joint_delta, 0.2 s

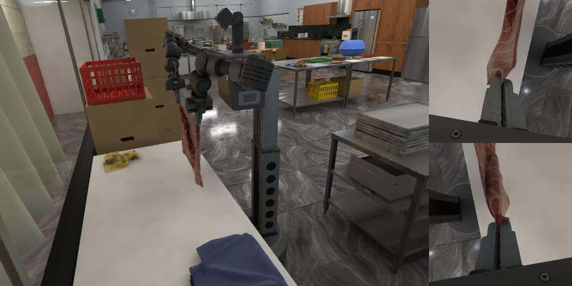R joints 118 29 -106 130 -50 15 98, 394 -81 1215, -5 37 -93, 99 14 0, 3. L joints 132 76 -113 143 -69 25 -98, 336 325 1215, 5 -37 -93, -99 -14 0, 2. Torso joints 895. Base. Camera 475 1471 1604, -16 -90 -40, -98 20 -5

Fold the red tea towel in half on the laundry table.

R502500501500500502502502 L506501499500499504501503 T478 B500500500
